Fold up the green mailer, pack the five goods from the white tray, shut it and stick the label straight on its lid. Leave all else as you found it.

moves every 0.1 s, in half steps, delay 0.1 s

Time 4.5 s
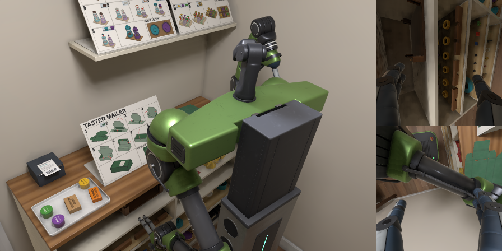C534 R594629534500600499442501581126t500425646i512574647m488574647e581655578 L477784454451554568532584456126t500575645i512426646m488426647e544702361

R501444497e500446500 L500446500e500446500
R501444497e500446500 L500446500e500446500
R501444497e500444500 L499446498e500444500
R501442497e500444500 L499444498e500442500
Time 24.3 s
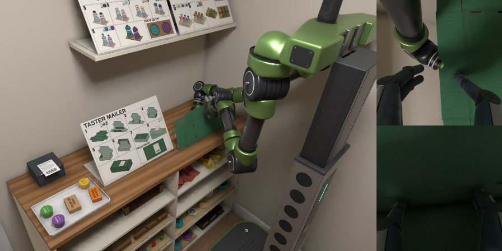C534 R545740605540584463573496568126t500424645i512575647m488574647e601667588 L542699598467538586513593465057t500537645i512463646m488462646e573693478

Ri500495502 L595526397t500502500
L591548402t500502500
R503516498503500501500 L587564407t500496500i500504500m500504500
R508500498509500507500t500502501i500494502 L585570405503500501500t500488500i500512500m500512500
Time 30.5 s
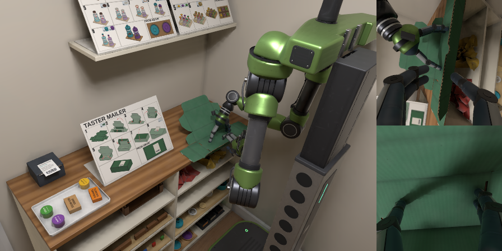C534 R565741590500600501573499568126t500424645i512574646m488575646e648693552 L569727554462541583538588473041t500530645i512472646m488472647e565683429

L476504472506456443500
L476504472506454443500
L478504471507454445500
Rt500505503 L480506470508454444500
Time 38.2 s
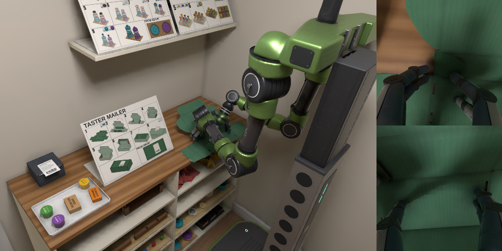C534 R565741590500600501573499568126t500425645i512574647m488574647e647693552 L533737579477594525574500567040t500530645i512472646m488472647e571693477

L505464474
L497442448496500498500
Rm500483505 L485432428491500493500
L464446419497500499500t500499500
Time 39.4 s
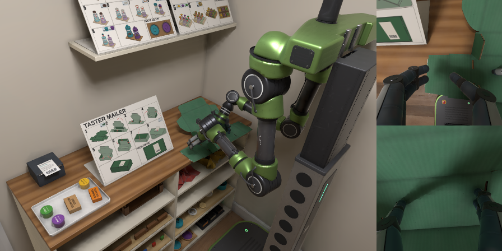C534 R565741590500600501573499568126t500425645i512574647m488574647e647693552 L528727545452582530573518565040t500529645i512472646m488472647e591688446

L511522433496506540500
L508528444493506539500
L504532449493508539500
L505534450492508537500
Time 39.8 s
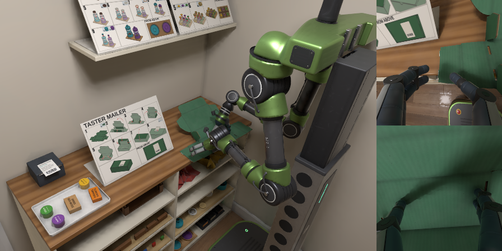C534 R565741590500600501573499568126t500425645i512574647m488574647e647693552 L530731534436571530570536562040t500529645i512472646m488472647e597682433

L505536450492508537500
L505552465491508536500
L499570482490508534500
L484564512491506524500
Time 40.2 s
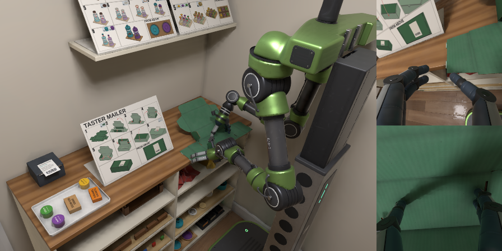C534 R565741590500600502573499568126t500425645i512574647m488574647e647693552 L530737528426560530564550558040t500529645i512472646m488472647e596679425

Rt500508504i500494502 L466538537
L466496541499502503500
L478460529504500495500
Ri500494501m500483505 L496428521511498484500
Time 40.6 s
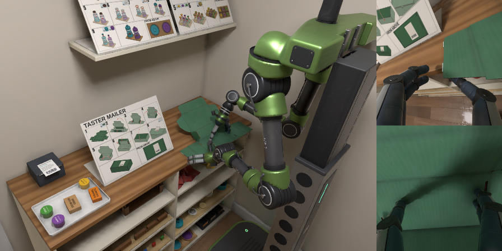C534 R565741590500600501573499568126t500425646i512574647m488574647e647693552 L526742532422555530561557555040t500529645i512472646m488472647e593681429

L511404519520498474500
L526396529525496464500
Rt500509503 L539400542525496460500
L545420548521496462500
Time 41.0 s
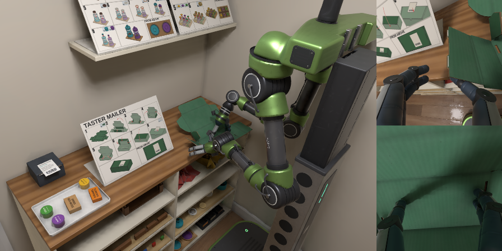C534 R565741590500600501573499568126t500425646i512573646m488574647e647693552 L528727535430562535567542561040t500529645i512472646m488472647e596681430

L544444551517498466500
Ri500496502 L541462550514498469500
L541472550511498472500
L552482560514498469500
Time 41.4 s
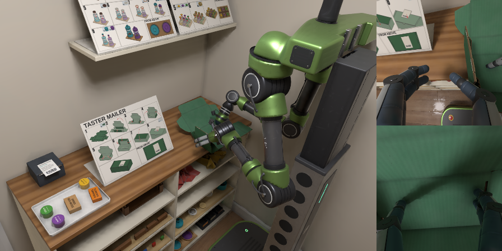C534 R565741590500600501573499568126t500425646i512573646m488574646e647693552 L536718544443571541573521566039t500529645i512472646m488472647e592683433

Rt500508503i500496502 L566494572518498464500
L557500564517500469500
L536502541509500480500t500501500
Ri500497502 L516502519
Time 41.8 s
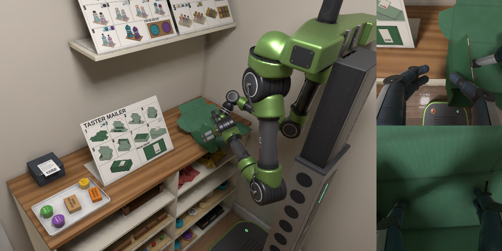C534 R565741590500600501573499568126t500425646i512573647m488574647e647693552 L545717554455576547574503567039t500529645i512472646m488472647e587686436

hold
hold
Rt500508502
hold
hold
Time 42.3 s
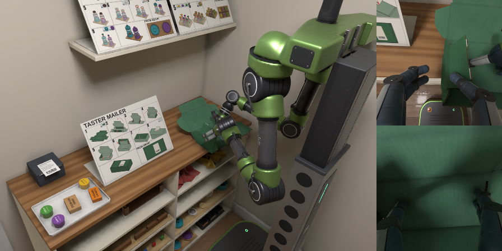C534 R565741590500600501573499568126t500425646i512574647m488574647e647693552 L546717554456576547574502567039t500529645i512472646m488472647e587686436

Rt500507503 L482502485499500505500t500501500
L465502469496500509500
Ri500497501 L450502455494498513500
L445504451492498514500
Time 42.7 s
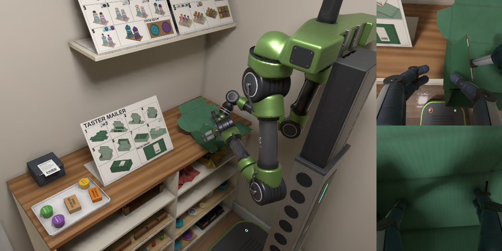C534 R565741590500600502573499568126t500425645i512574647m488574647e647693552 L544717552454576547574504567040t500529645i512472646m488472647e588685436

L442506453490498511500
L441512456484498505500
L439516460479496501500
R505522497t500509502i500495500m500487503 L436516459479496496500t500505500i500495500m500495500
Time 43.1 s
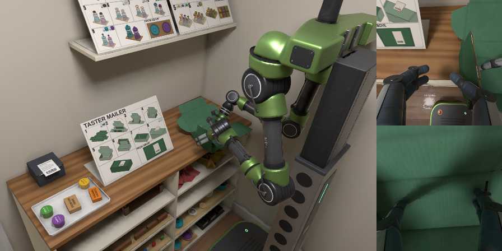C534 R565741590500600502573499568126t500425645i512574647m488574647e647693552 L534718543450576541573512567040t500530645i512472646m488472647e596685438

R505504497t500514501i500488500m500486501 L425510452484496484500t500515500i500487500m500487500
R505482497t500513500m500487500 L413500444488498472500t500526499i500479500m500479500
R505460497t500514501i500487501m500487501 L407492437494498462500t500532498i500474500m500474500
R505440501501500502500t500512500i500488500m500489500 L413486440495498461500t500527499i500474500m500473499
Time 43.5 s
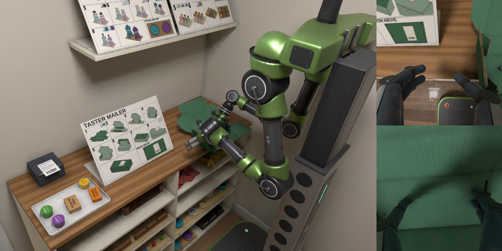C534 R565740589501600501573499568115t500433646i512566647m488566647e648693552 L523720537454582534573513567063t500542646i512462647m488462647e598687448

R520426507508500505500t500512500i500489500m500489500 L451472469496498470500t500521501i500476501m500476500
R539420511518500510500t500511500i500489500m500489500 L495462508496498481500t500510501
R556418516524500513500t500511500i500489500m500489500 L530452538t500507500i500488499m500488499
R564418518527500514500t500512500i500489500m500489500 L548448553497500495500
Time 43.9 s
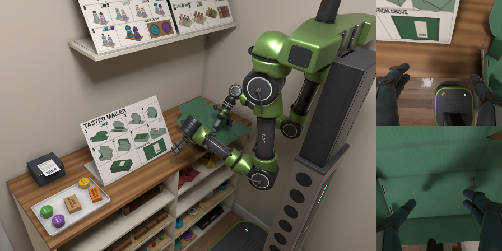C534 R567730591498600504573499568088t500447646i512553647m488553647e649693550 L514717531470590532574501567123t500572646i512432648m488432647e591691461

R566418521527500514500t500512500i500489500m500489500 L553448557t500503500
R563424523527500514500t500512500i500488500m500489500 L552450564498498497500
R553450534520494514500t500512500i500488500m500488500 L552466583497492499500
R543480544513488513500t500507500i500488500m500488500 L554482603498486501500
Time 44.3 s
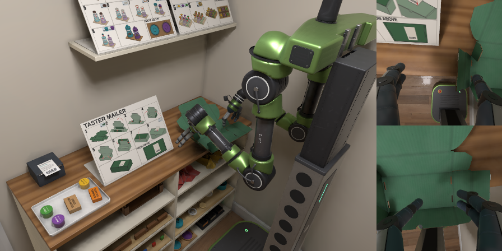C534 R578716595488597521573494568059t500463646i512538647m488539647e659693543 L522708541471591530573501568126t500575645i512427646m488426646e584692461

R535502556508482514500t500505500i500495500m500495500 L556496618498482501500
R533512559505480513500t500504500i500495500m500494500 L556502625499480503500
R532516562505478513500t500512497i500492498m500492498 L557504627501480502500
R531516561504478514500t500502500i500497500m500497500 L558504629502480503500
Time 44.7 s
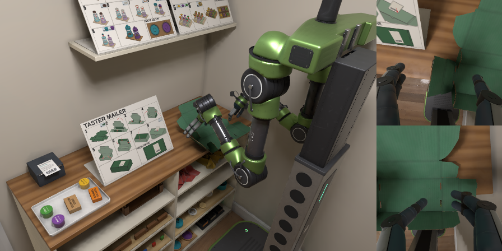C534 R583715603480595523568496573045t500469646i512531647m488531647e658692541 L530707557468591525567503574126t500575646i512427646m488426646e578693465

R531516561504478514500 L558504629502480503500
R529516557503480512500 L555504621500480504500
R522510541502486508500m500501500 L540502588501486502500
R513506522502492503500
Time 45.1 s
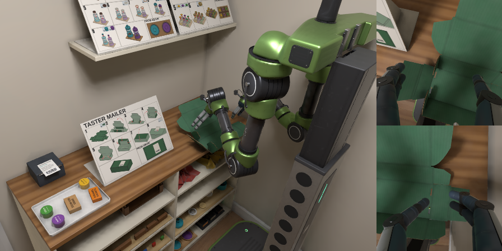C534 R588718613470593522559500581038t500472646i512527647m488527647e655693543 L538708578464591521558504581126t500575646i512427646m488426646e572693477

hold
hold
L501498497
hold
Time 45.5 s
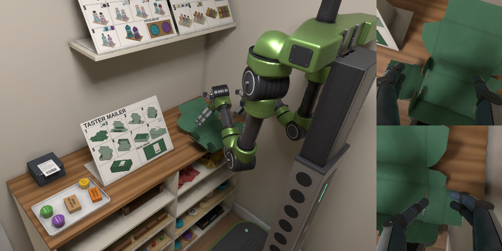C534 R589718616467592521556500583039t500471646i512527647m488528647e654693544 L541708584463591520555504583126t500575646i512427646m488426646e572692482

hold
hold
R499500498 L501500497
R499500498 L500500496
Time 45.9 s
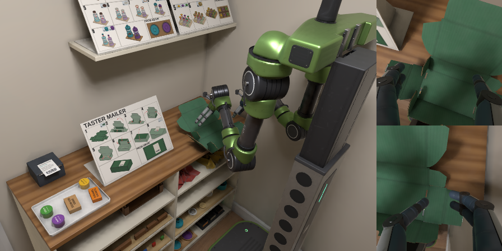C534 R589718616468592522556500583039t500471646i512527647m488528647e654693544 L541708584463591520555504583126t500575646i512427646m488426646e571692482

hold
hold
hold
hold
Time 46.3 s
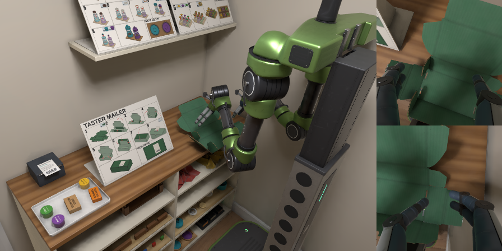C534 R589719616468592522556500583039t500471646i512527647m488528647e654693545 L541708584463591520555504583126t500575646i512427646m488426646e572692482

B497503495
B489512482
B478523464
B469532450
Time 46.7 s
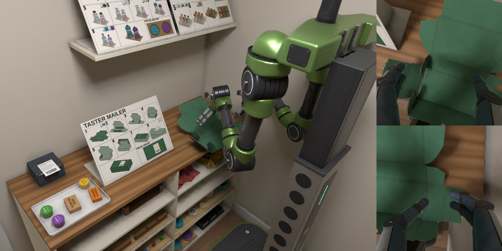C534 R596719612469592523560501580039t500471646i512527647m488528647e657693536 L546708583464591522560504580126t500575646i512427646m488426646e571692478

B464537443
B465538443
B470532451
B480522465
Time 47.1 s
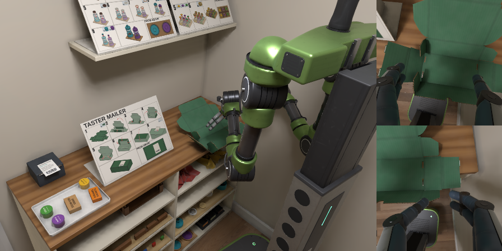C534 R613718593472592528571500570039t500471646i512527647m488528647e661693515 L559707572468590528571504570126t500575646i512427646m488426646e568692468

B491510484
hold
hold
hold
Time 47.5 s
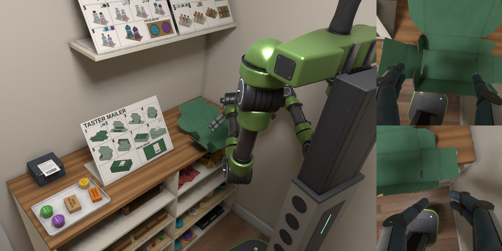C534 R616719590474592529575500567039t500471646i512527647m488528647e662693505 L562708571469591529574504567126t500575646i512427646m488426646e566692465

hold
hold
hold
L499500498
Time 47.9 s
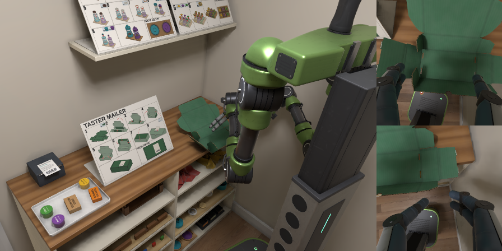C534 R617718590474592529574500567039t500471646i512527647m488528647e662693505 L562708571469591529574504567126t500575646i512427646m488426646e567692464

hold
hold
hold
hold
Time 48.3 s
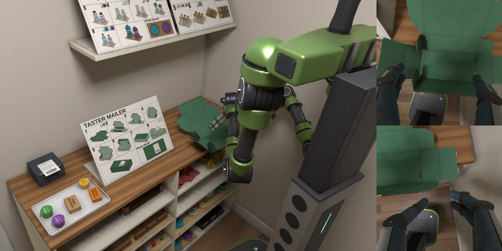C534 R617719590474592529574500567039t500471646i512527647m488528647e662693505 L562708571469591529574504567126t500575646i512427646m488426646e567692464

hold
hold
R504530502504500502500 L492530521493500492500
R509564507507500508500 L485562546487500487500
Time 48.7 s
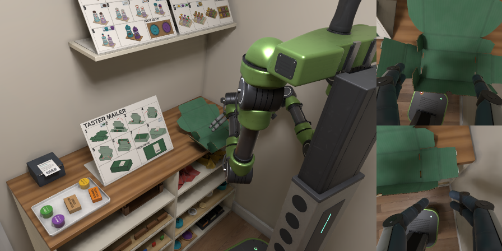C534 R617719590474592529575500567039t500471646i512527647m488528647e662693505 L562709572470591528574504567126t500575646i512427646m488426646e567692465

R514590508511500510500 L478586564482500481500
R514592508512500509500 L477594567481500479500
R512568505 L483594550481500479500
L490592527483500480500
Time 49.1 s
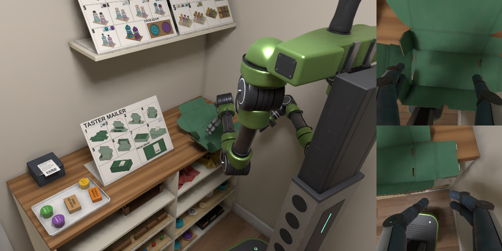C534 R618732592469589533574500567039t500471646i512527647m488528647e663693501 L559722581478596519574503567126t500575646i512427646m488426646e565691474

L497590507483500480500
R501502497 L499586498484498481500
L501568497
L499550498
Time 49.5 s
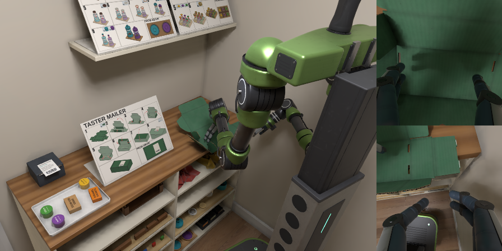C534 R619735592469588535574500567039t500471646i512527647m488528647e663692499 L559736583489599509574502567126t500575646i512427646m488426646e563689480

L499534498
R497502502501500502500 L499526498
R480518521506500506500 L500520496
R460532542511500510500 L500520496m500501501
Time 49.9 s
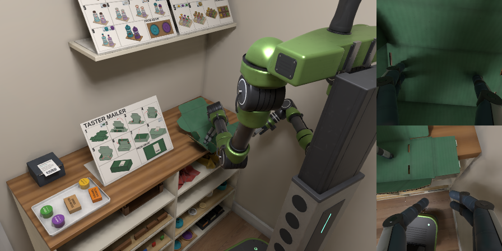C534 R619735592469588535574500567039t500471646i512527647m488528647e663692499 L559741583491599509574501567126t500575646i512427646m488425646e563688481

R453522554511500510500
R455500550
R454480544501500502500 Lm500502502
R449470535498500497500 Lm500503502
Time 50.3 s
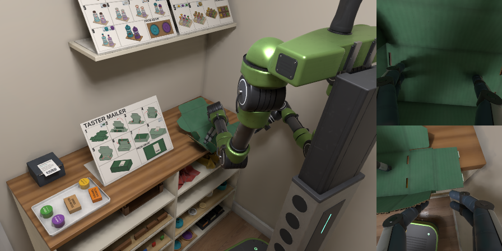C534 R612738600465585539574500567039t500471646i512527647m488528647e662693505 L559741583491599509574501567126t500575646i512427646m488424646e563688481

R438470525488500488500
R430472511479500480500 Lt500501499
R425478491470500473500 Lm500504501
R428484473465500469500t500498500
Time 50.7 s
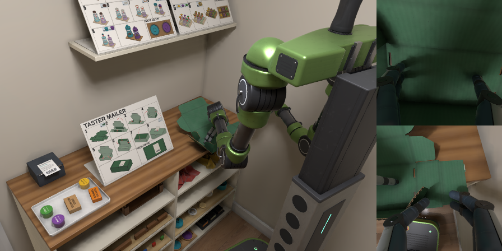C534 R603734604471590533574499567037t500473645i512527647m488528647e660693514 L559741583491599509574501567126t500574646i512427646m488424646e563688481

R437494456463500469500 Lm500505502
R449504446464500468500t500496500
R465512444474500476500 Lm500506502
R478518448 Lm500506502
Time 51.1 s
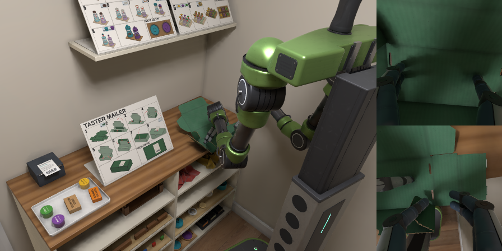C534 R593733597487598515574500567039t500471645i512527647m488528647e654691525 L559741583491599508574501567126t500575645i512427646m488424646e563688481

R492522451
R502522457 Lt500500501m500506503
R504516472 Lm500507503
R502506487
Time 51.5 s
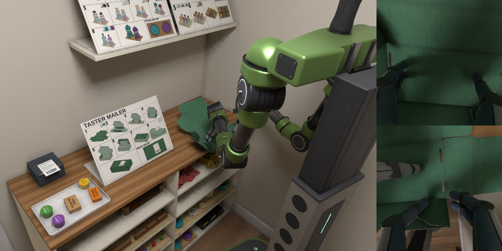C534 R592736589491599511574500567040t500470645i512527647m488528647e653692523 L559741583491599508574501567126t500575645i512427646m488425646e563688481

R495486515 Lm500507503
R490466541
R494446571
R505442590501500502500 Lm500507503
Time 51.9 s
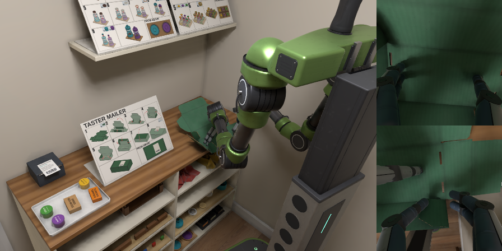C534 R591733593491599510574500567040t500470645i512527647m488528647e651691526 L559741583491599509574501567126t500576646i512427646m488425646e563688481

R519454610510500508500t500501500 Lm500508503
R527470616515500514500
R524484588514500512500
R515492552
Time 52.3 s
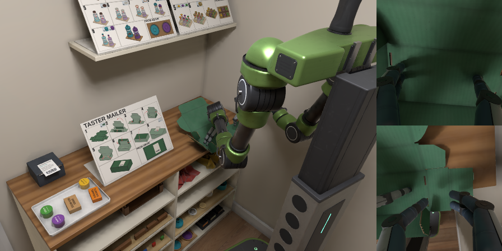C534 R594727611485598516574500567040t500471645i512527647m488528647e649688536 L559741583491599508574501567126t500576646i512427646m488425646e563688481

Lt500499500
Lm500509503
hold
Lt500499500
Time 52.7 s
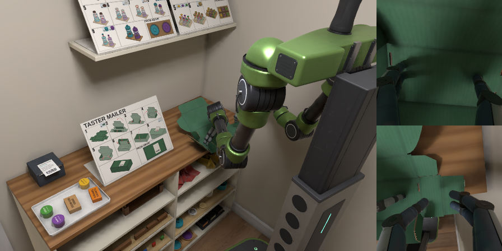C534 R595726613484597517574500567040t500471645i512527647m488528647e649688537 L559741583490599508574501567126t500576645i512427646m488425646e563688481

L500520496
R487502517
R468508544498500497500 Lm500510503
R450510572494500494500
R440512587490500492500 Lm500510504
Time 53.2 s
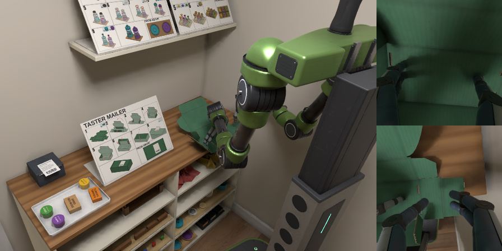C534 R593727616484597517574500567040t500471645i512527647m488528647e648687540 L559741583490599508574502567126t500576645i512427646m488425646e563688481

R436514592490502492500 Lt500498501m500511504
R436514592493502492500
R441520581493500492500
R449532567493500492500
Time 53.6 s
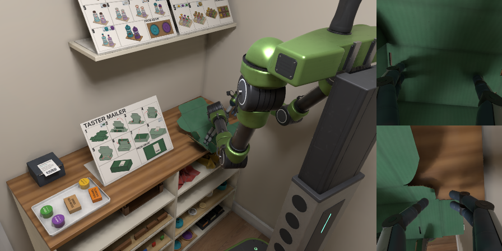C534 R583729630489599512575500567040t500471645i512527647m488528647e639677557 L559741583491599508574501567126t500575645i512427646m488425646e563688481

R470542539494500494500 Lm500512504
R492550507
R515532475501500502500
R533498450506500506500 Lt500498502m500513505
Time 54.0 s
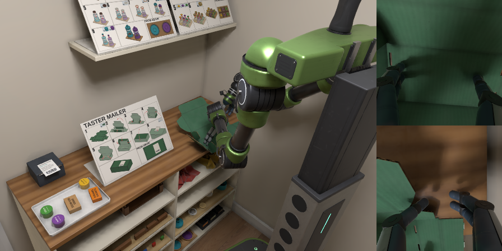C534 R577735638493599509574500567040t500471645i512527647m488528647e632666569 L559741583491599508574501567126t500576645i512427646m488425646e563688481

R538470435511500510500
R532460421513500511500 L500520496500500500500
R515470412514498512500
R494486408517498513500t500494502 Lt500498501
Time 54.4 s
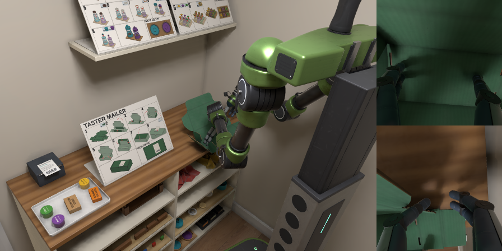C534 R583731629487598515575500566034t500476644i512527647m488528647e641680552 L559741583491599509574501567126t500575646i512427646m488425646e563688481

R474498418517498513500t500494502
R458512429514500512500t500493502 Lt500498500m500514504
R451524445513500511500
R451528464510500508500t500495501
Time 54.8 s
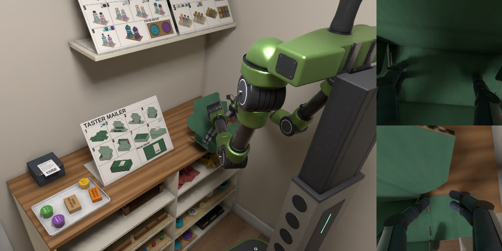C534 R580731618480596522575500567038t500472646i512527647m488528647e644686542 L559741583491599509574501567126t500575646i512427646m488425646e563688481

R456532477t500496500 Lm500514505
R463532489 Lt500497501m500515505
R472528496t500499500
R482518501
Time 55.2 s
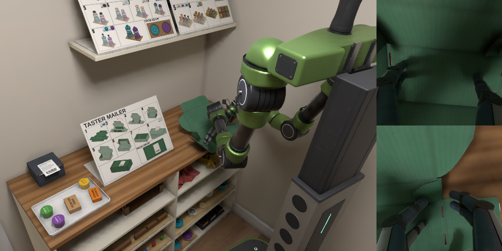C534 R572736613477594526575500566042t500468646i512527647m488528647e643687538 L559741583491599508574501567126t500576645i512427646m488425646e563688481

R496502500
R514474496t500499500
R534448498499500498500 Lm500516505
R558428507494500494500
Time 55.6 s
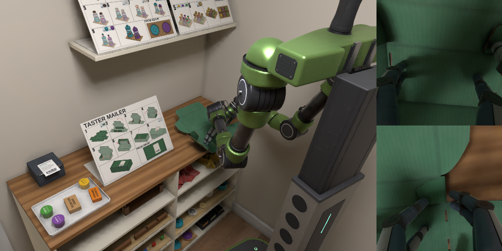C534 R571736613477594526575500567042t500469646i512527647m488528647e643687538 L559741583491599508574501567126t500576645i512427646m488425646e563688481

R575428516491500493500t500501500 Lt500496502
R579442520496500498500t500502500 Lm500516506
R578460519504500502500
R578470514509500507500 Lm500517506
